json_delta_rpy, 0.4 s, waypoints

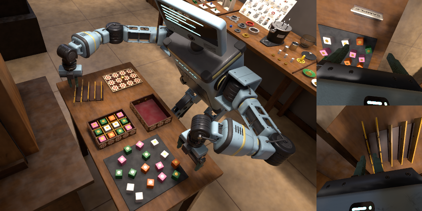R 663 -343 72, 1 1 -100, -91 42 -1, 21. L 435 362 144, 0 -1 -100, 2 100 -1, 110. Base. Camera 880 624 968, -45 -50 -74, -82 57 11

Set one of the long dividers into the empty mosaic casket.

{"right": {"position": {"x": -2.2, "y": -2.4, "z": -40.8}, "rotation": {"roll": -0.3, "pitch": 0.7, "yaw": -0.9}}}
